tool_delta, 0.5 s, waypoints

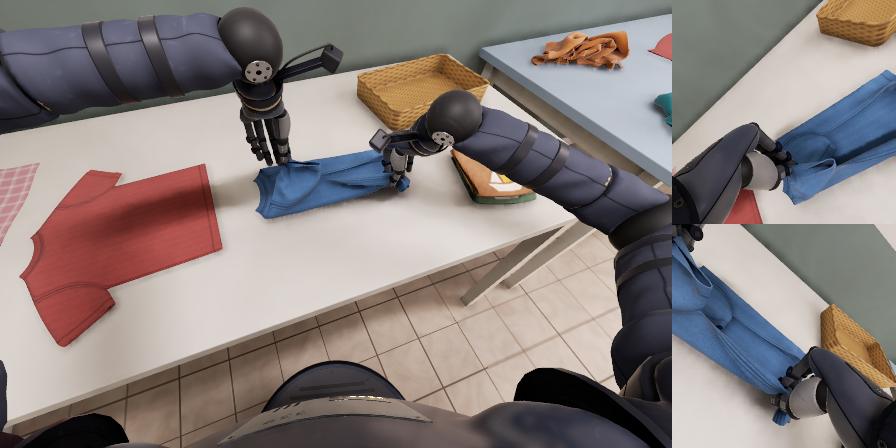R 121 424 422, 2 100 -5, -31 5 95, 0, tips 16 35 126, 22 49 125, 6 50 127, -13 47 122, -27 49 110. L -101 350 401, 7 97 -22, 30 -23 -92, 0, tips 14 -46 123, 23 -51 126, 5 -46 124, -13 -48 122, -28 -50 110. Base. Head -5 55. Camera 464, 0 82 57, 100 0 0

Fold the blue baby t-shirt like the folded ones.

R499506503513500500500t503539481i496479490m499489494r500500500l500500500 L503463514492500500500t505470483i495521490m499507496r500500500l500500500 B500500500 E500500
